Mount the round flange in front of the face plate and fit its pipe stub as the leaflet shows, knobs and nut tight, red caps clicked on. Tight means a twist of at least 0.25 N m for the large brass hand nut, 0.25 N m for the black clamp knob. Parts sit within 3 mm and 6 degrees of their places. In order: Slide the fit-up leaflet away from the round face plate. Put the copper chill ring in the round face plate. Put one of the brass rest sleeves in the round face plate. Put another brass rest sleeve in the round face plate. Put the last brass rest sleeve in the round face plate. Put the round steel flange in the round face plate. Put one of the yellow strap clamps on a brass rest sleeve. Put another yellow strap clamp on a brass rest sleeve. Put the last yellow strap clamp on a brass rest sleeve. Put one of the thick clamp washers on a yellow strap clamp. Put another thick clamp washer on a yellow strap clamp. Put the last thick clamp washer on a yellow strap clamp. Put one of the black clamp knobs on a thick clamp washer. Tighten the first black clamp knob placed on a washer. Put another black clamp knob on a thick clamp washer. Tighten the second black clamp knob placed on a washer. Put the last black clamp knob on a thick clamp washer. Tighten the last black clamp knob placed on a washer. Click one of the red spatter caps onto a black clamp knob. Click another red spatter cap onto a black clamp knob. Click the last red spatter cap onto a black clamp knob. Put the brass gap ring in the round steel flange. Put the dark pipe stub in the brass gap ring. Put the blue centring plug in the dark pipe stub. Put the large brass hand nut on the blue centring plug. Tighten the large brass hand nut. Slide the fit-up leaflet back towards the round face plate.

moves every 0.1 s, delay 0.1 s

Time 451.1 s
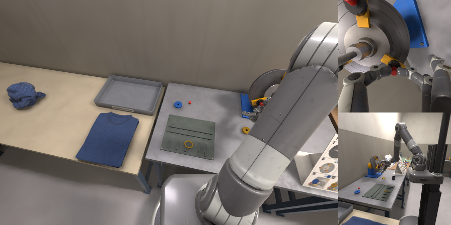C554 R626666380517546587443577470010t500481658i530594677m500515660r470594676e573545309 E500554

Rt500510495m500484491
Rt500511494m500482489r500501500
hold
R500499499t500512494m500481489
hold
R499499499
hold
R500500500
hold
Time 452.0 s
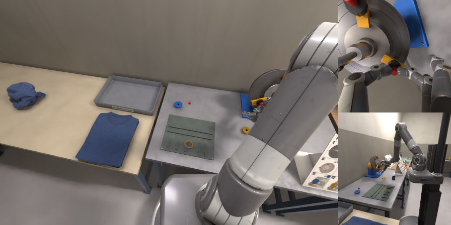C554 R626666381517546587443577470010t500482658i530594677m500515660r470595676e573545309 E500554

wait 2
Rt500511494
Rt500505497m500490495
Rt500499500m500499500
Rt500498500m500501500
Rt500497500m500503500
Rt500497500
Rm500502500
Rt500499500
Ri500515492m500502500r500515492
R498496493t500501500i500520489m500501500r500517491
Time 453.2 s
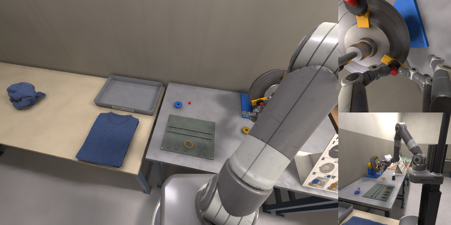C554 R626666381517546587443577471018t500477658i530595676m500519660r470595676e573545309 E500554

R496491483i500523485r500519488
R494490480499499500500i500515489r500516489
R492493486498499500500i500510492r500512490
R485497496494498499500i500506495r500508494
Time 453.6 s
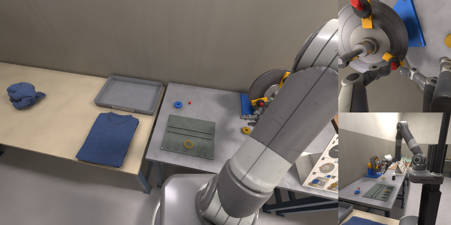C554 R624663374516547587443576469018t500478658i530619661m500519660r470619662e571541304 E500554

R475500504489496498500
R464504511484493497500i500502498r500502498
R457507518479491497500
R461508520479491497500
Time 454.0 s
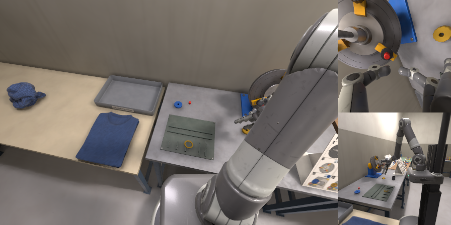C554 R614663376513559580448572455018t500478658i530624658m500519660r470624658e563536300 E500554

R470507516483492497500
R477507513486492498500e495498498
R478507513487492498500e498500502
R479506513488493498500e494502508
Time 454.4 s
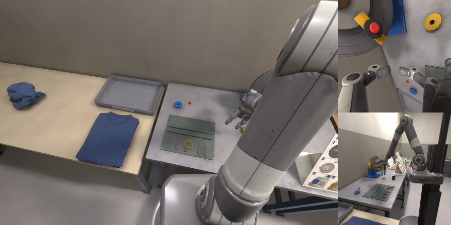C554 R599667383506578563459559431018t500478658i530624657m500519660r470624657e556533297 E500554

R480507513489493499500e488505514
R482508512489493499500e484507519
R482508511489492499500
R480508512489491499500
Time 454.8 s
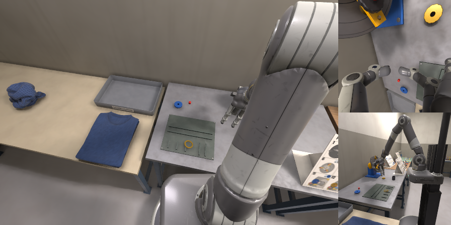C554 R589671389502588547470545416018t500478658i530624657m500519660r470624657e549536305 E500554

R474511517486488500500
R468515522483485500500
R463519525482483499500
R460520526483481500500
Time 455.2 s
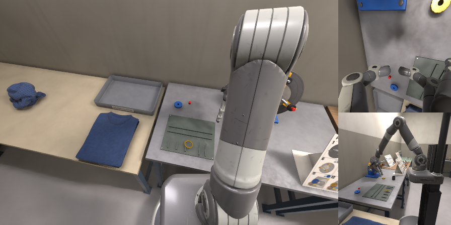C554 R577677396495596526489525404018t500478658i530624657m500519660r470624657e538545320 E500554

R459519526486481501500
R459520526489482502500
R459520526492484502500
R458520526494485502500
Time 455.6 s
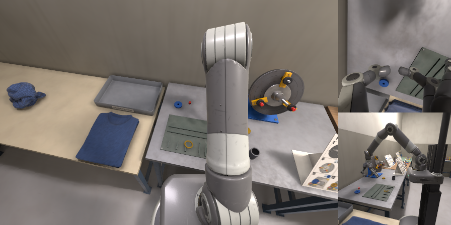C554 R558686407490599503517505402018t500478658i530624657m500519660r470624657e531560334 E500554

R460520525496487502500
R463521522498490502500
R471520517500493501500
R480519511501495501500
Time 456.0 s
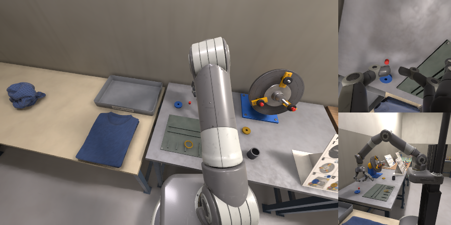C554 R541695417488599494534499406018t500478658i530624657m500519660r470624657e527572343 E500554

R489516506
R496512502
R499506500
R500503499
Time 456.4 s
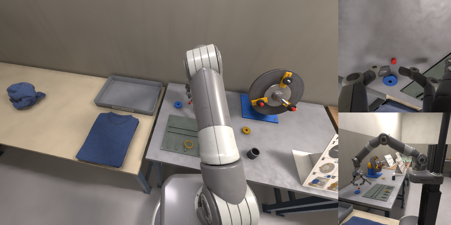C554 R537701420487599495537500407018t500478658i530624657m500519660r470624657e526576345 E500554

R500501500500500500500
hold
hold
hold
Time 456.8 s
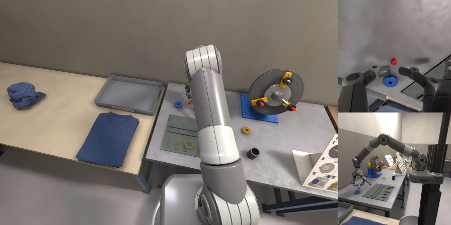C554 R537702420487599495537500407018t500478658i530624657m500519660r470624657e526576345 E500554

R501509500t500494500m500506500
R502519501
R501521501
R500515500
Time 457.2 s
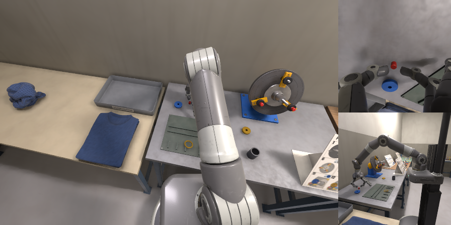C554 R537708420487599494537499407028t500473658i530624657m500525660r470624657e526580347 E500554

R500508499
R500502500
hold
hold
Rt500506500m500496500
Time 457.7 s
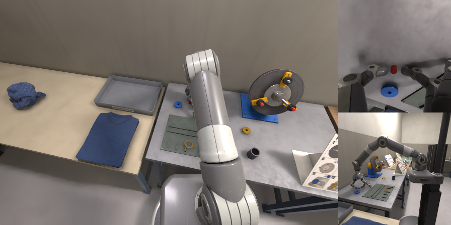C554 R537710420487599495537500407029t500472658i530624657m500525660r470624657e526582348 E500554

Rm500495500
Rm500495500
Rt500504500m500495500
Rm500495500
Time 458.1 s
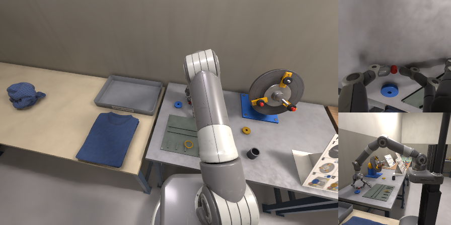C554 R537710420487599495537500407018t500478658i530624657m500520660r470624657e526582348 E500554

Rt500503500m500495500
Rt500503500m500495500
Rt500500499m500498499
Rt500502497i500496504m500494496r500497503
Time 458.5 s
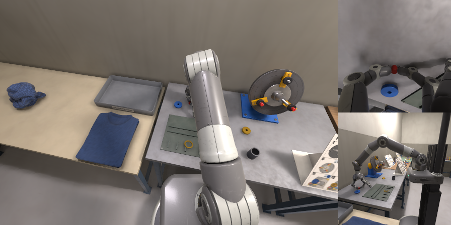C554 R537710420487599495537500407013t500480659i530624657m500516661r470624657e526582348 E500554

Rt500505496i500493506m500490494r500494505
Rt500506496i500493506m500490494r500492506
Rt500507497i500492506m500490495r500492506
Ri500492506r500492506
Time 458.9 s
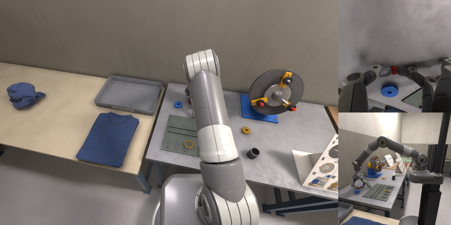C554 R537710420487599495537500407011t500481657i530618662m500515659r470617663e526582348 E500554

Ri500492506r500492505
Ri500492506r500492505
R500499500i500492505m500490495r500492505
R500491500i500492505r500493504
